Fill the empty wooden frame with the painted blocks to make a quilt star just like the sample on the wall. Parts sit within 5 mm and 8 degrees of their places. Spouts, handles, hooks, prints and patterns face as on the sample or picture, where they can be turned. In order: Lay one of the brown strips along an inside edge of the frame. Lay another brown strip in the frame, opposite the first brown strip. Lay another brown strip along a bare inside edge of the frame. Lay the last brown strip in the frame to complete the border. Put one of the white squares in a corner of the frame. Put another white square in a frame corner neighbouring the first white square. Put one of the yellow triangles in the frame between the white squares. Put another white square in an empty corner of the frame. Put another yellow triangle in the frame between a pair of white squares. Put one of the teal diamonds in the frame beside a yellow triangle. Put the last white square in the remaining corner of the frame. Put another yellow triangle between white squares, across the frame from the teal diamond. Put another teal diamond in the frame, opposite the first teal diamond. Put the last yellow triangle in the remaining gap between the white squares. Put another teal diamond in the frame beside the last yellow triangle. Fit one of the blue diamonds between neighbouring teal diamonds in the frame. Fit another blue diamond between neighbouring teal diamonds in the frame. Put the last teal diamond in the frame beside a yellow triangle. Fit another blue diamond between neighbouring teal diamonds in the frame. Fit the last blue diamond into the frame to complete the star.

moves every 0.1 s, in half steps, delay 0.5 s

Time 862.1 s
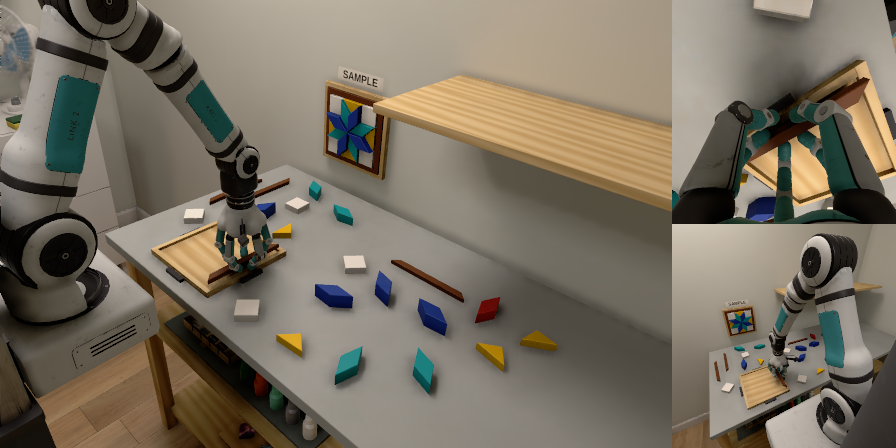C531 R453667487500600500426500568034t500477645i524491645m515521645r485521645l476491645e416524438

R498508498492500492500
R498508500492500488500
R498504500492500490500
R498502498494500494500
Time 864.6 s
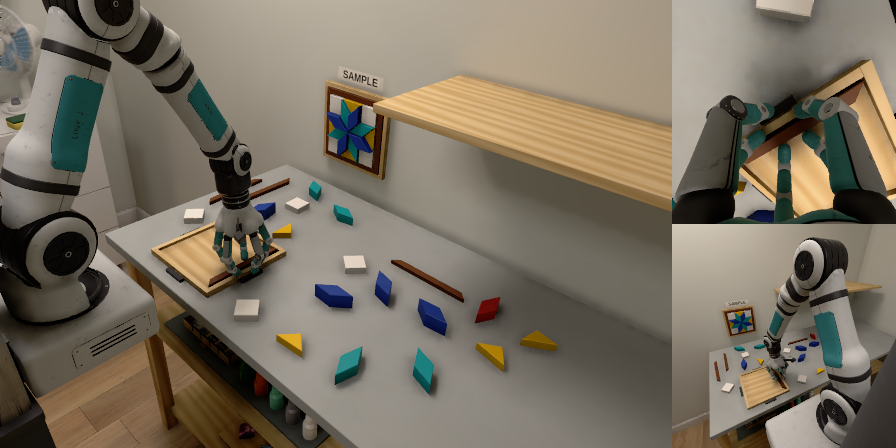C531 R454669487508599493427511567050t500467647i532490647m519527647r481527647l469490647e416525442

R493462524502494500500t500497500i502499500m502501500r498501500l498499500
R486462555502488502500
R479474581500484504500
R476490593500480504500l499500500
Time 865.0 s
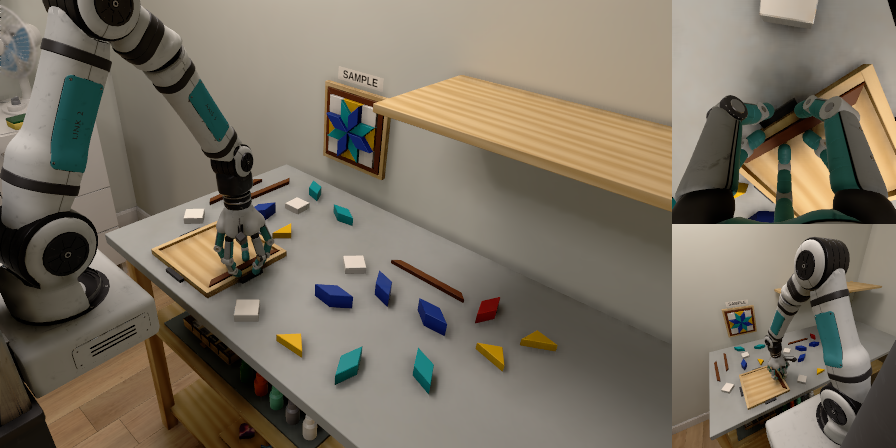C531 R454669487508599492427511567050t500467647i532490647m519527647r481527647l469490647e415524441

R474498599502480504500
R474498599502480504500
R474498599502480504500
R474498599502480504500
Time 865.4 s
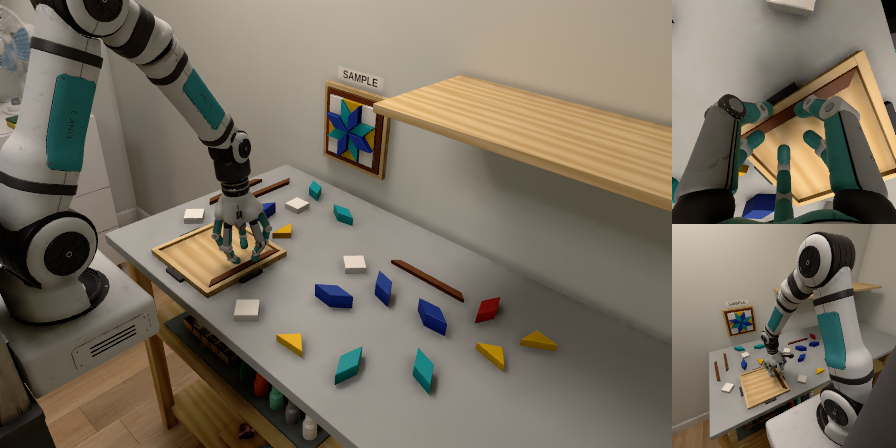C531 R452662495508600494423510563054t500465647i533489647m521528647r479528647l467489647e412524442

R474498599502480504500
R474498599502480504500
R474498599502480504500
R474498599504480504500
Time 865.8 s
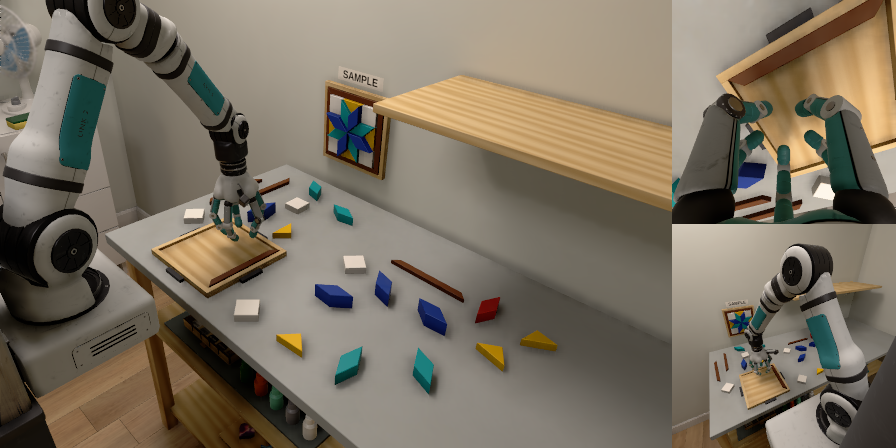C531 R446661517506600495414508551055t500464647i533489647m521528647r479528647l467489647e413530453

R474498597504480502500
R474496597504478502500
R474496599504480504500
R474498599504480504500
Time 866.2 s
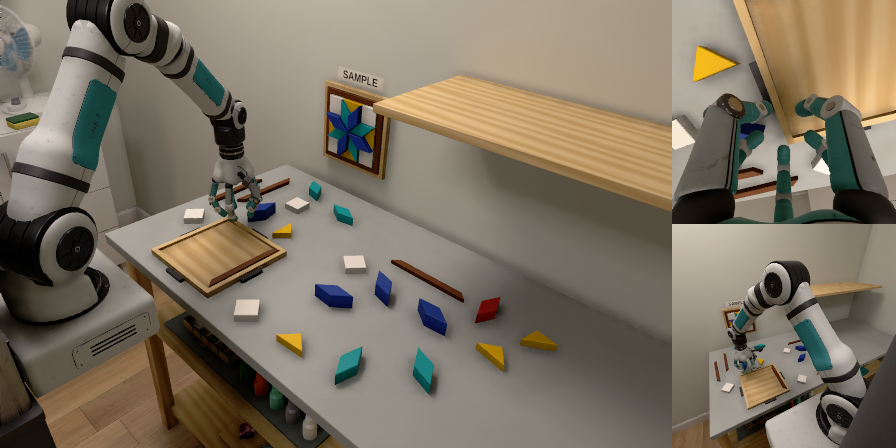C531 R441661539504600496407505537055t500464647i533489647m521528647r479528647l467489647e412539466

R476500595502480502500
R476502589502482502500
R481510573504486502500
R486520553504488502500
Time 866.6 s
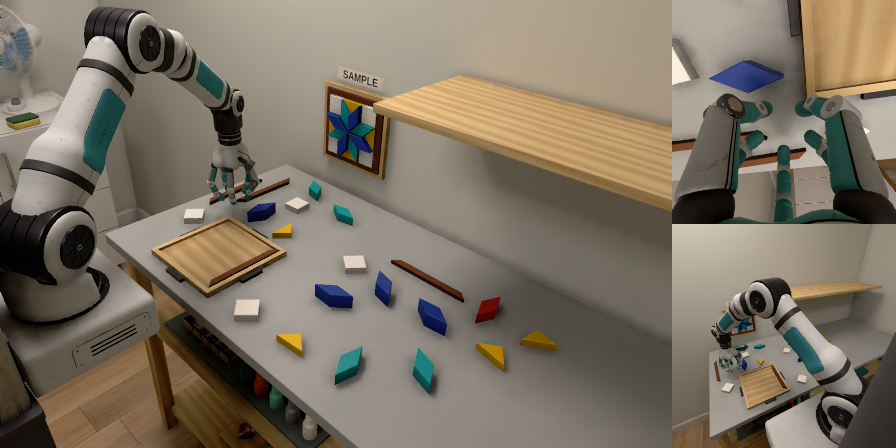C531 R435661561502600498403503523055t500464647i534489647m521528647r479528647l467489647e411550477

R493522528
R498520508
R500510498
hold
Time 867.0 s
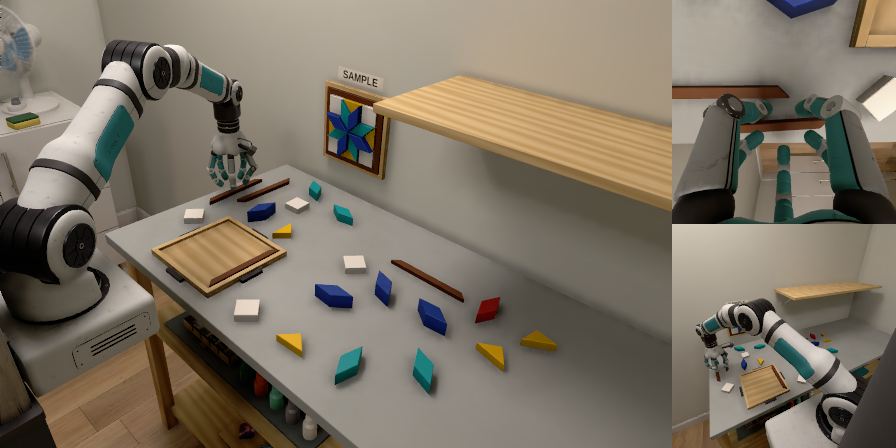C531 R429662581500600499400501509055t500464647i534489647m521528647r479528647l467489647e410567488

hold
hold
hold
hold
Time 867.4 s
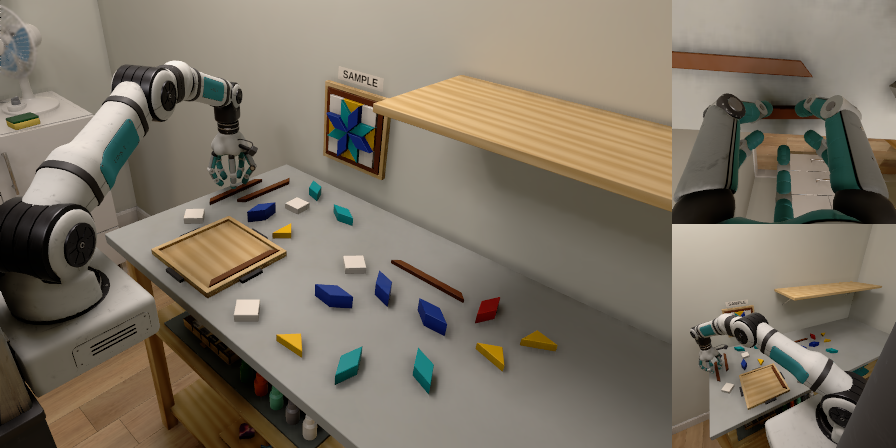C531 R428667587500600499400500505055t500464647i534489647m521528647r479528647l467489647e410574491

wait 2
R502510498
R502524498
R502528498
R502522498
R500512498
hold
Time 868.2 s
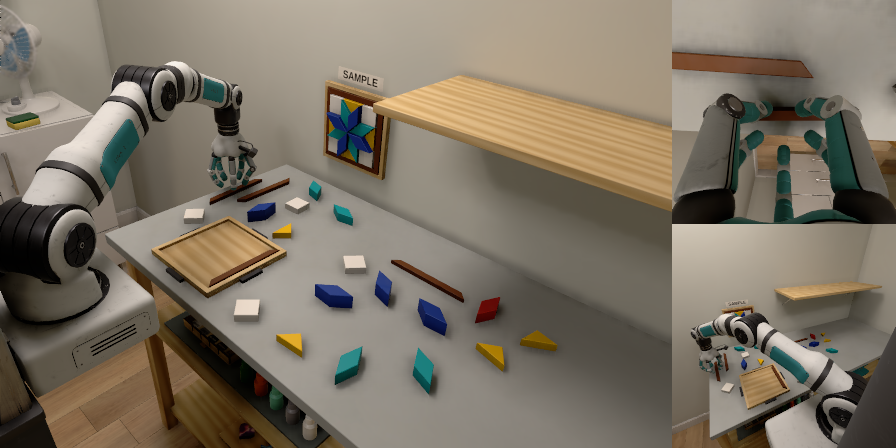C531 R428668587500600500400500505055t500464647i534489647m521528647r479528647l467489647e410574491

R500498496
Rt500502500i498501500m498498500r502498500l502501500
Rt500506500i495502500m496495500r504495500l505502500
Rt500509500i492503500m494493500r506493500l508503500
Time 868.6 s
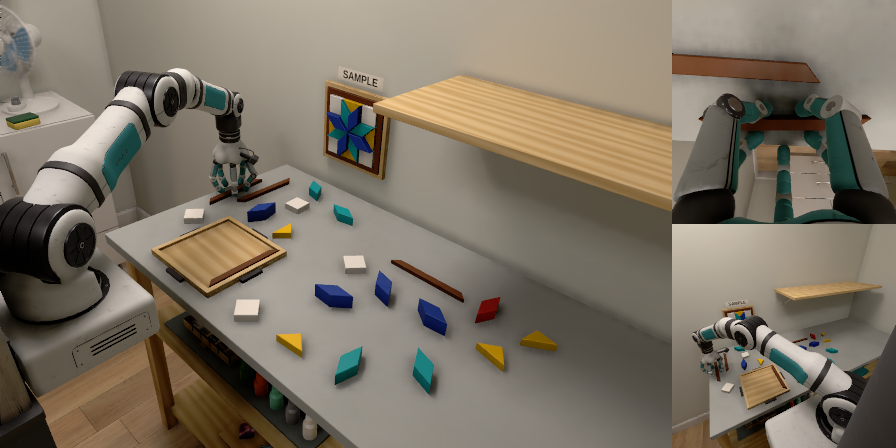C531 R428673587500600500400500505055t500464647i534489647m521528647r479528647l467489647e410577492

Rt500508500i490503500m496495500r504495500l510503500
Rt500506500i495502500m496495500r504495500l505502500
Rt500501499i499500499m498498499r502498499
Rt500504498i496502497m497494497r503496497l505500497
Rr502497498
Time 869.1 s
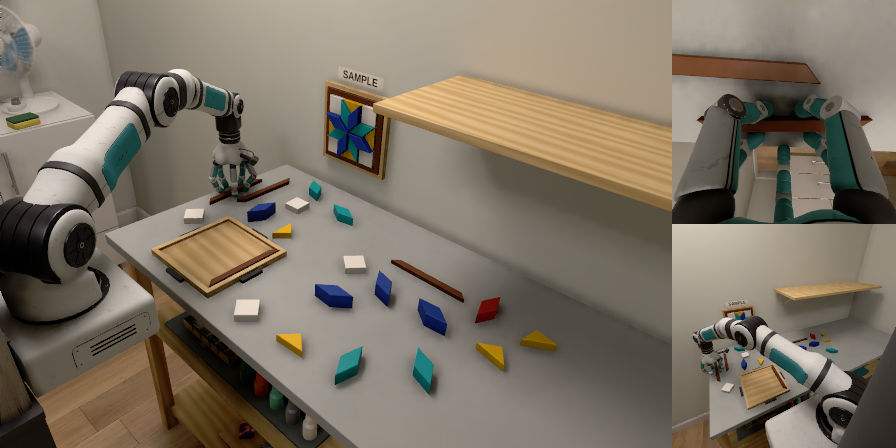C531 R428673587500600500400500505048t500468647i531490647m519526647r481526647l469490647e410577492

R500494498i495502498r502497498
R500480496t500504499m500497499r501498500l503499499
R500466494500504500500i495502499
R497454486500516500500l503498500
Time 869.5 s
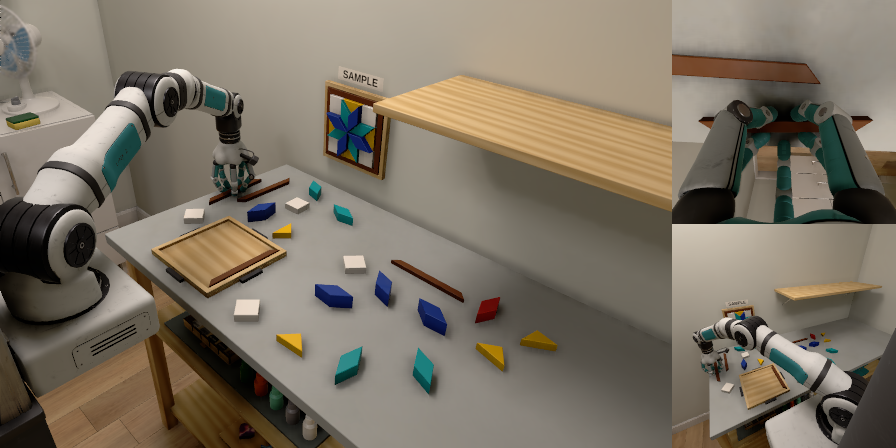C531 R429673587500600500400500505036t500473647i526491647m515522647r485520647l474493647e410577492

R497454476500528500500
R497464470500534500500
R497476470500536500500
R497486472500536500500t500504498i496503498m502496500l504497499
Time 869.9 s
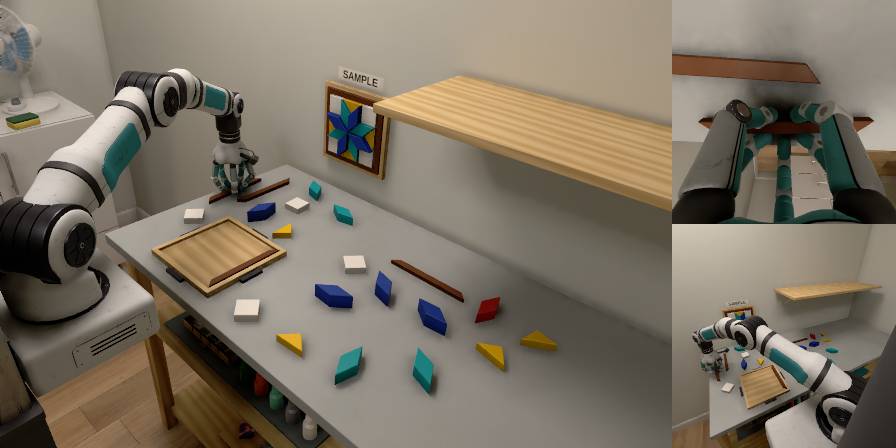C531 R428671587500600500400500506032t500474646i525492646m513520646r487517645l476494646e410575491

R497490470500538500500
R497494470500538500500
R497494468500536500500
R497496470500536500500
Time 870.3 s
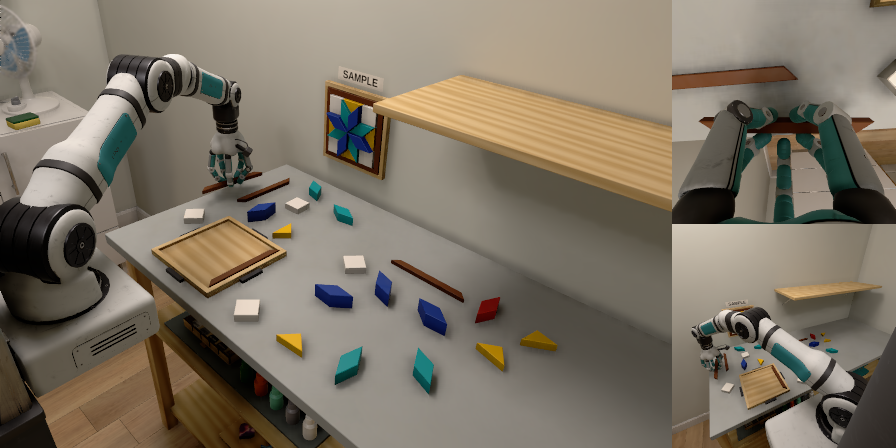C531 R428663582500600500403500526031t500474647i524492646m513521646r488517645l476494646e409565487

R495496470500538500500
R495498470500538500500
R497498470500536500500
R497498470500536500500
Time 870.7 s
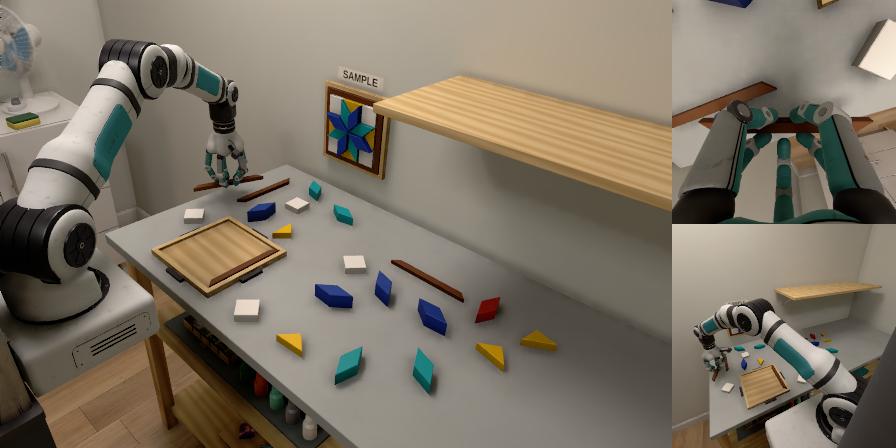C531 R427662577500600500414500552031t500475646i524492646m513521646r488517645l476494646e409558484

R497496470500538502500
R497496470500538502500t500503499i497504498m501495499
R497496470500538500500
R495498470498536500500
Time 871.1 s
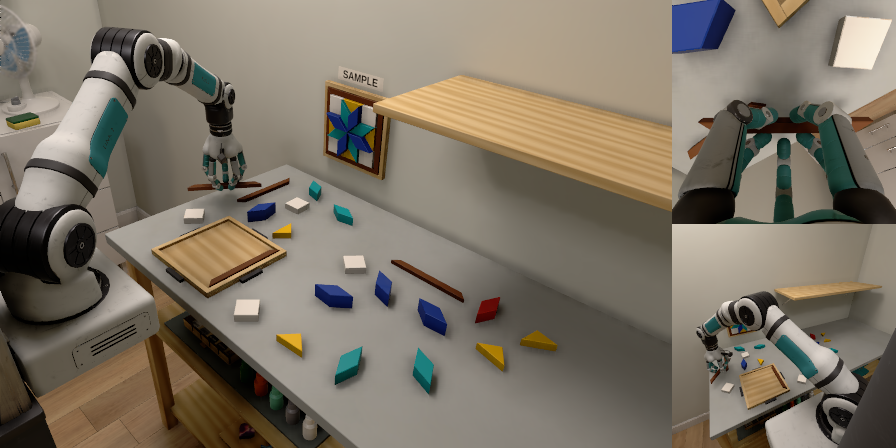C531 R426662571500600500432500573031t500475646i524492646m513521646r488517645l476494646e408553480

R495498470500536500500
R497498470500538500500
R497496468500538500500
R497498470500536500500
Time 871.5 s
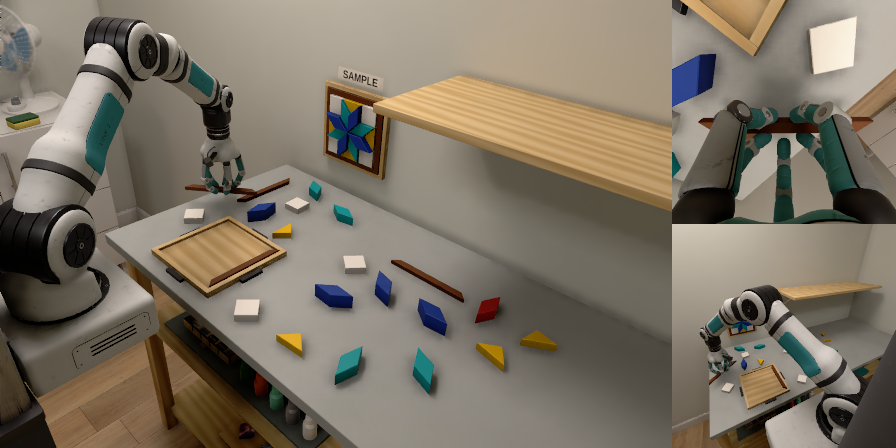C531 R426662566500600500452499588031t500475646i524492646m513521646r488517645l476494646e408549477

R497498470500536500500
R497498470500538500500
R497496470500538500500
R495498470500536500500
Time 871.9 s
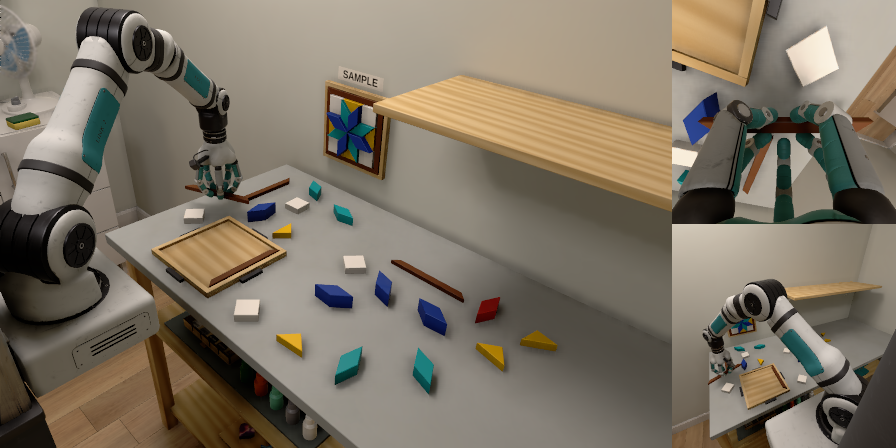C531 R425662559500600500481500598031t500474646i524492646m513521646r488517645l476494646e407544473

R495498470500536500500
R497498470500538500500
R497496470500538500500
R497498470500536500500
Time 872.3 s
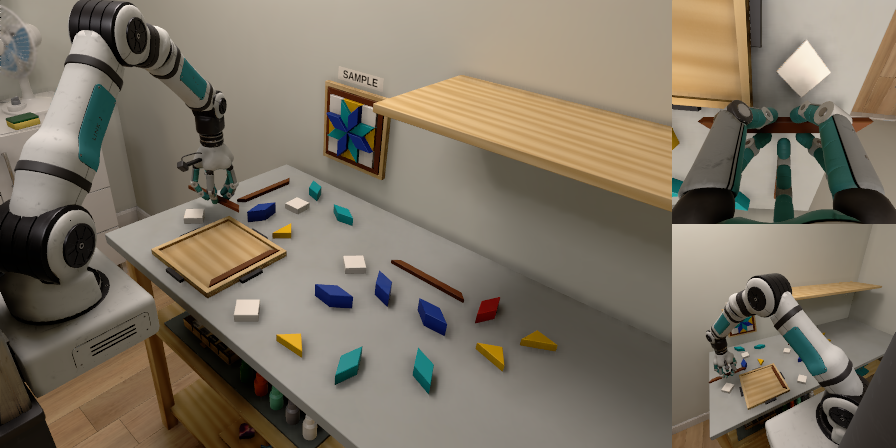C531 R424662553500600500509500600031t500474646i524492646m513521646r488517645l476494646e407541470

R497498470500536500500
R497498470500538502500
R497498470500538502500
R497498470500538500500
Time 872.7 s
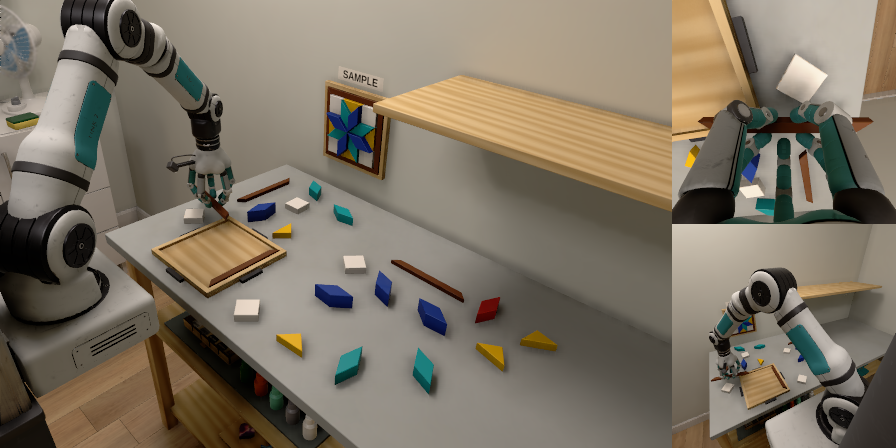C531 R423662547500600500536500593031t500474646i524492646m513521646r488517645l476494646e406537466

R495498470500536500500
R495496470500536500500
R497496470500538500500
R497498470500538500500
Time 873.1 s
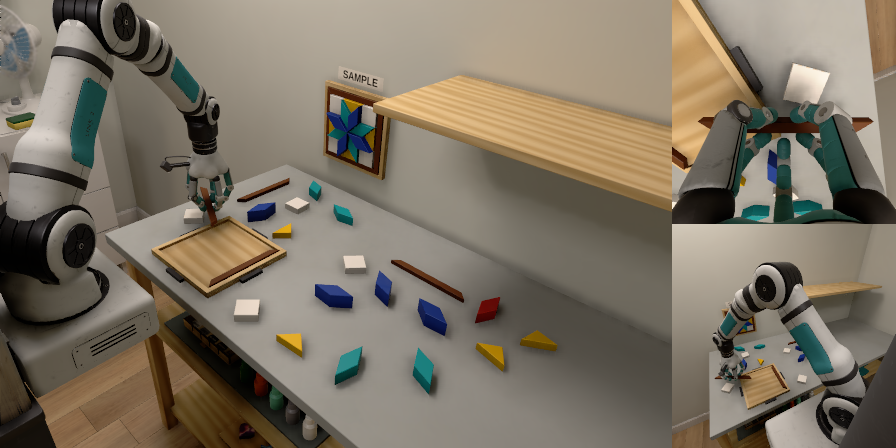C531 R422662541500600500561500579031t500474646i524492646m513521646r488517645l476494646e406535463

R497498470500536500500
R497498470500536500500
R497498470500538500500
R497498470500538500500
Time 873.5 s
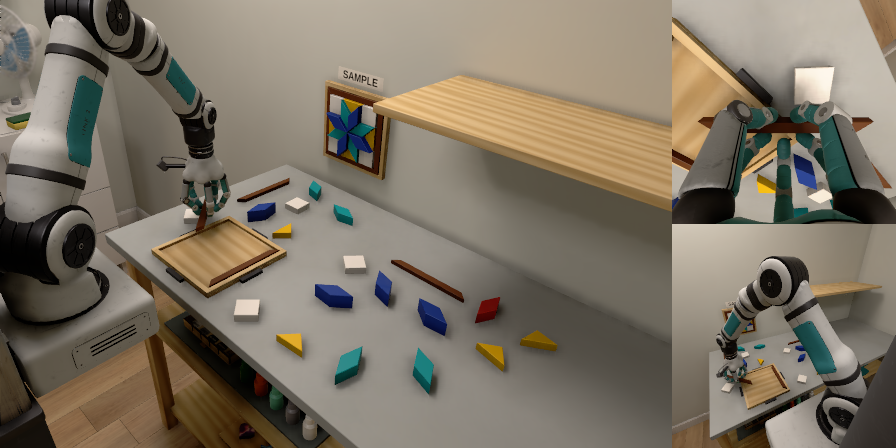C531 R421662535500600500580500560031t500474646i524492646m513521646r488517645l476494646e405532459

R497500470500536500500
R497500470500536500500
R497504470500538500500
R497508470500536500500
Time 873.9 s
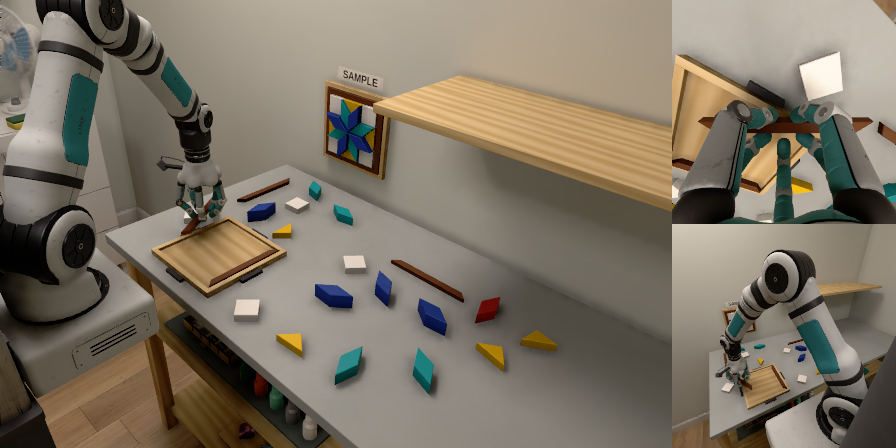C531 R420662529500600501594500535031t500474646i524492646m513521646r488517645l476494646e404529455

R497512474500532500500
R497516484500520500500
R498516490500508500500
R500510496500502500500
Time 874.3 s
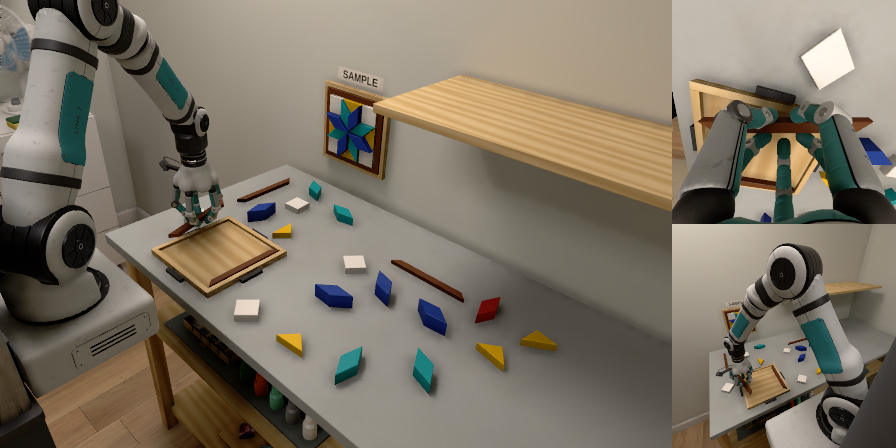C531 R420662523500600500600500508031t500474646i524492646m513521646r488517645l476494646e404527452

hold
hold
hold
hold
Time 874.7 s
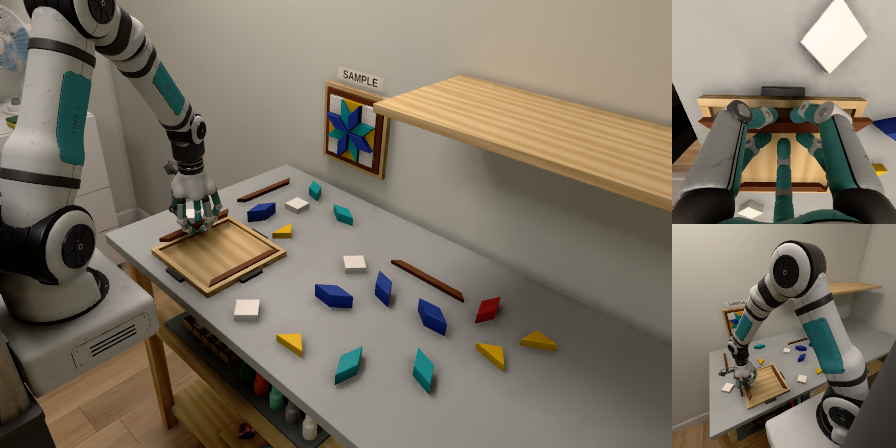C531 R419666519500600500599500489031t500474646i524492646m513521646r488517645l476494646e404528452

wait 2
R500498496
R498500496500498500500
hold
R500502498
R500506496504500506500
R502510496508500510500
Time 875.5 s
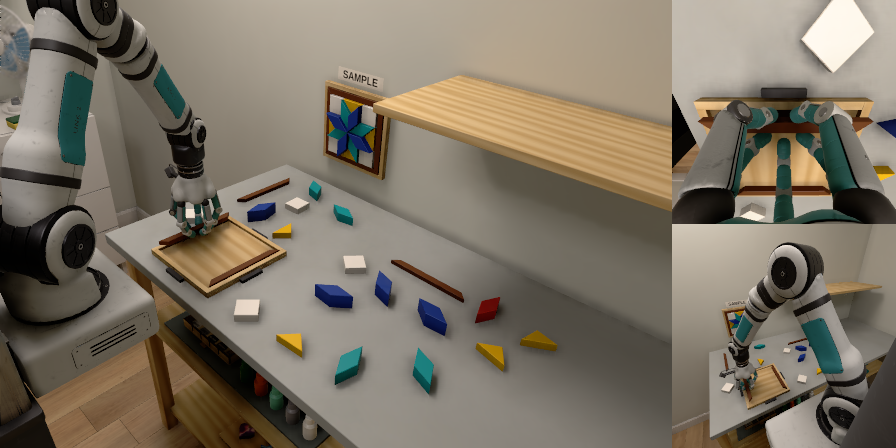C531 R419666519500600500599500488031t500474646i524492646m513521646r488517645l476494646e404528452

R504512494510500510500
R502510494510500510500
R502504496
hold
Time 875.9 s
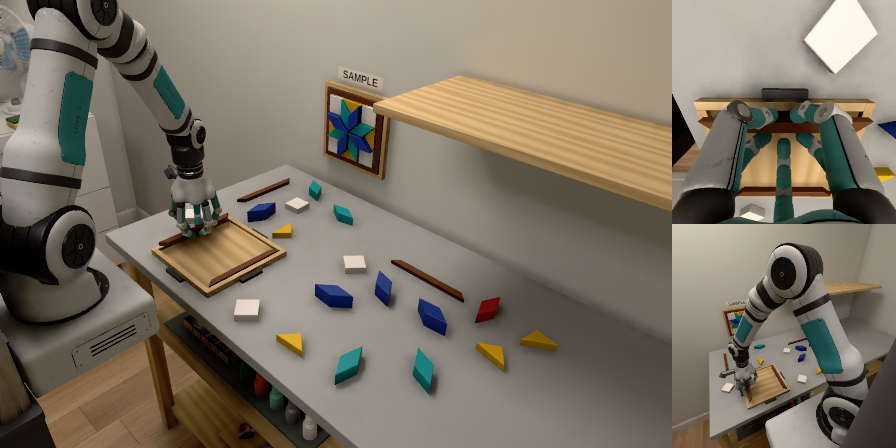C531 R419667519499600501599501489031t500474646i524492646m513521646r488517645l476494646e404528453

hold
Rt500503499i498503499m501496499l503498499
Rt500501500i499501500m500499500l501499500
Rt500499500i501500500m500501500l499500500
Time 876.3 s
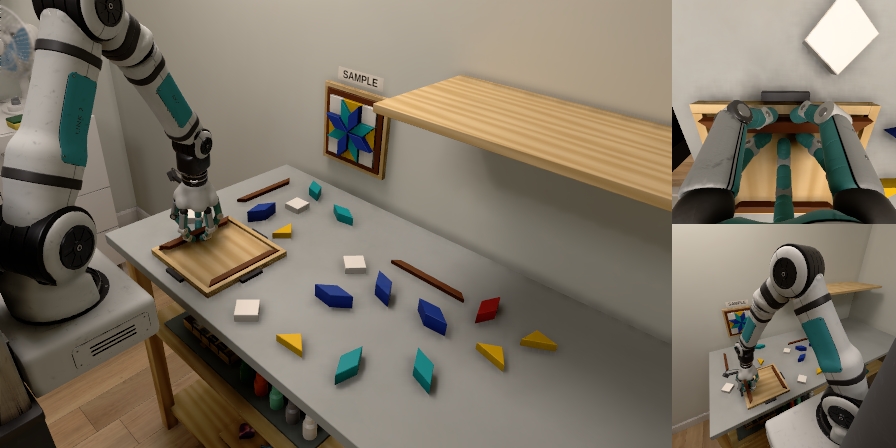C531 R419670519493599507599508490031t500474646i524492646m513521646r488517645l476494646e406528452

Rm501501500r499501500
Rt500499500i501500500l499499500
Rt500499500i501500500m502501500r499502500l499499500
Rt500497500i503499500m503503500r498503500l497498500
Rt500493500i507498500m506506500r495507501l493496500
Rt500494500m505505500r495507501l494496500
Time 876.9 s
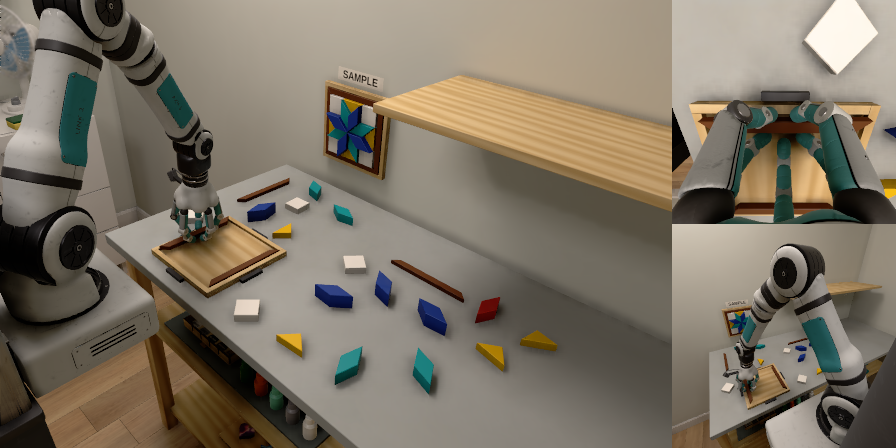C531 R419670519493599507599508490033t500473647i525492646m513522647r488517645l475494646e406528452

Rt500497500i504499500m504503500r496506501l496498500
R500498498i501500500l499499500
R496498502m501500500
R494498504r499501501
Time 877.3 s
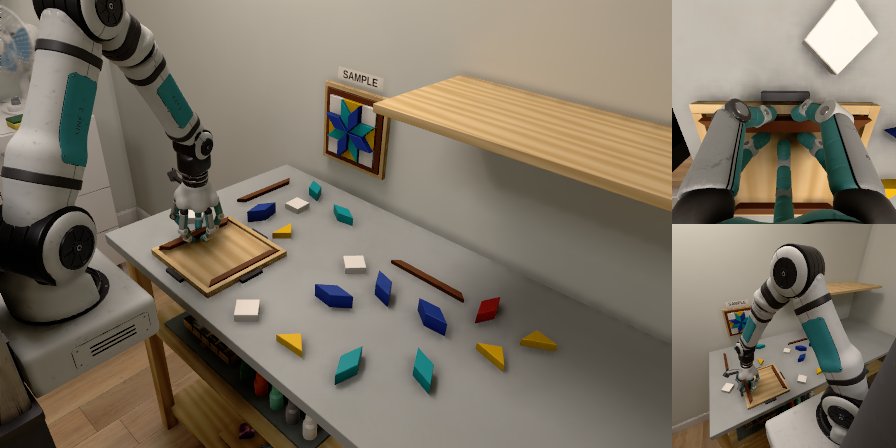C531 R419670519493599507599508490040t500470647i528491646m516524646r485520645l472492646e406528452

R494498502
R496498500
R500496498
R504494496m500499500
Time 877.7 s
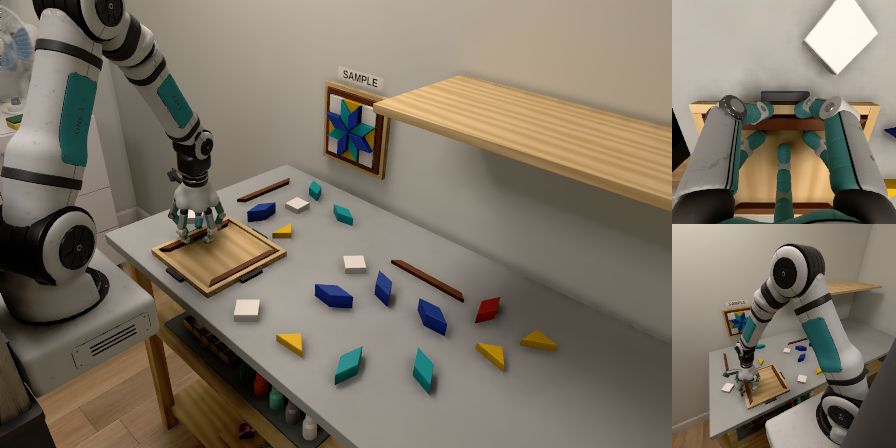C531 R419670519493599507599508490050t500467647i532490646m519527647r481526646l469490646e406528452

R506484498
R508474510500496500500t500499500i501500500m501501500r499502500l499499500
R520474541500488498500t500498500i502499500l498499500
R535484573500482496500
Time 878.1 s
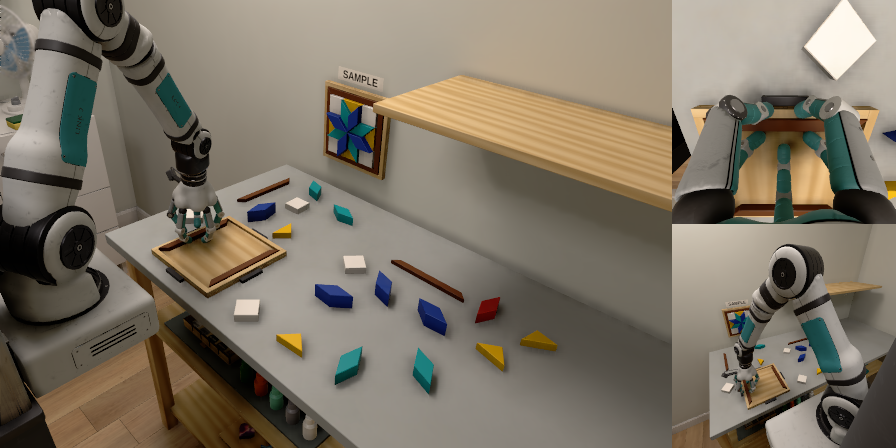C531 R418670520493599507599508490050t500467647i532490646m519528647r481527647l469490646e406528453

R544494592498478496500m501501500
R548498598498474496500
R548498598500474496500
R546498596500476496500
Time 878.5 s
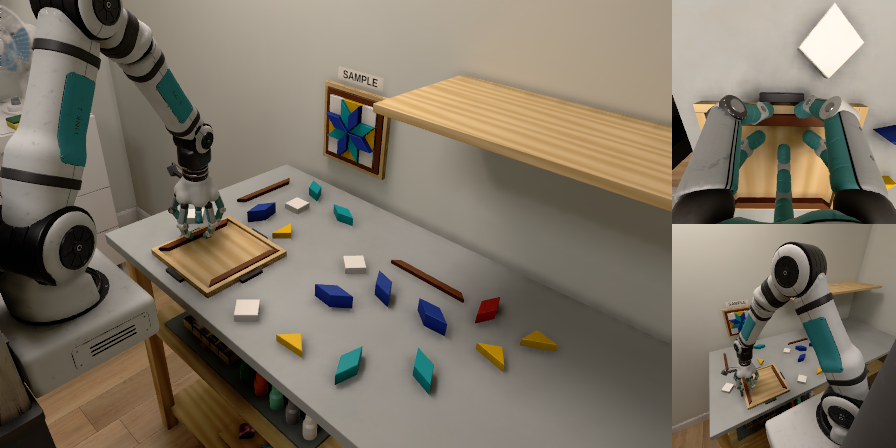C531 R420665523493600507600508494052t500466647i532490646m520528647r480528647l468490646e406528453

R546496596500476496500
R546498598500474494500
R546498598500474494500
R544498596500476496500
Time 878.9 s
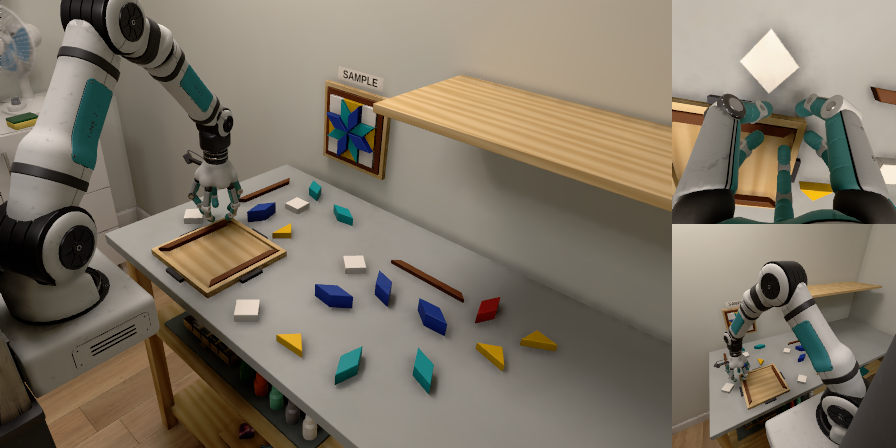C531 R430665544495600504599505511054t500465647i534489647m521529647r480528647l467489646e411538465

R542496586500478498500
R537496577500480498500
R531496565502484496500
R524498551502488496500
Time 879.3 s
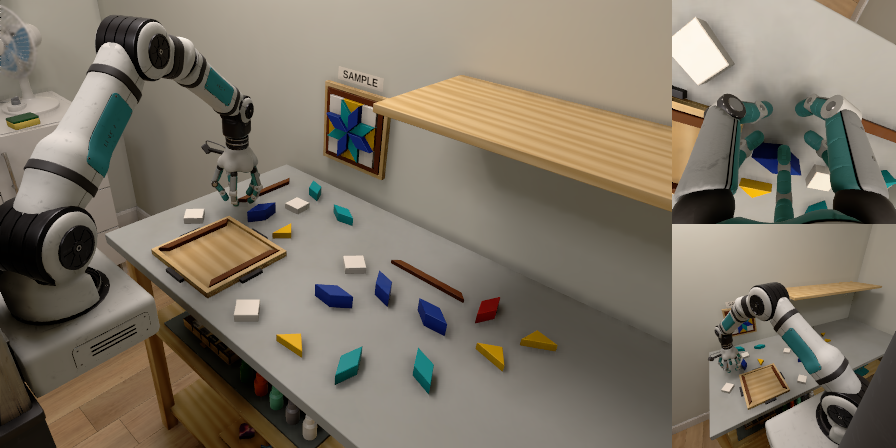C531 R440665565497600501595502530054t500465647i534489647m521529647r480528647l467489646e415553479

R520498541502490498500
R515504529500492498500
R509510514
R502508504502498500500
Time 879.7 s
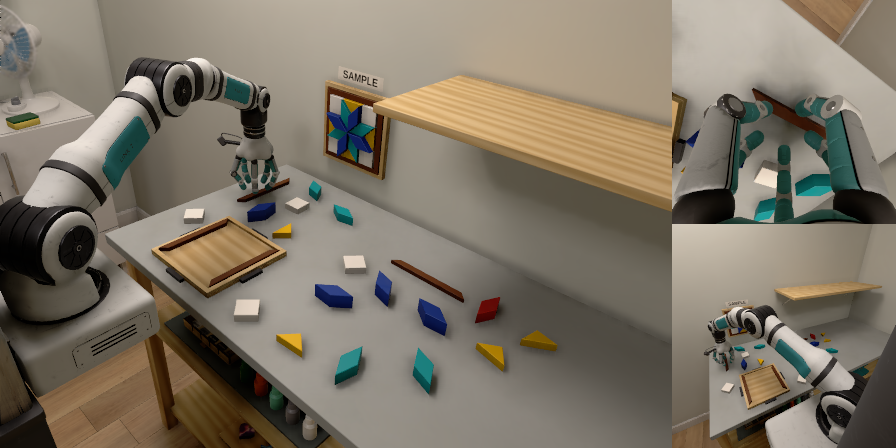C531 R448665582499600500590501543054t500465647i534489647m521529647r480528647l467489646e419574489

hold
R500498496
hold
hold
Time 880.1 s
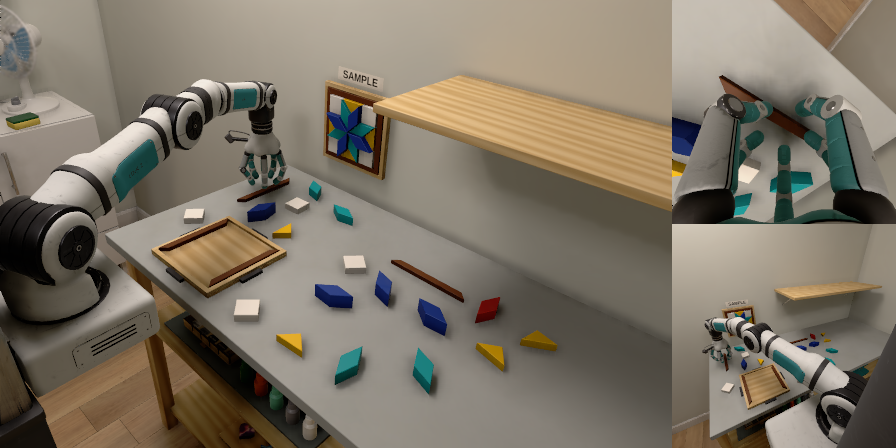C531 R451667589500600499587500548054t500465647i534489647m521529647r480528647l467489646e421590493

hold
hold
hold
R498510496
R498524498
